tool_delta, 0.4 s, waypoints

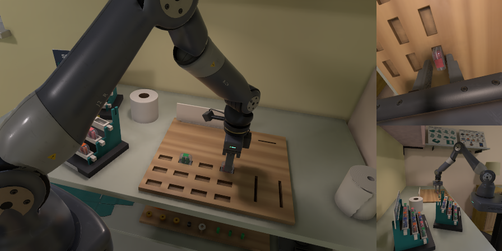R 147 531 565, -1 100 0, 23 0 97, 29. Base. Camera 1320, 3 58 82, 100 -5 0

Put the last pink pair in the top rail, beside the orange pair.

R500500509500500500493 B500500500
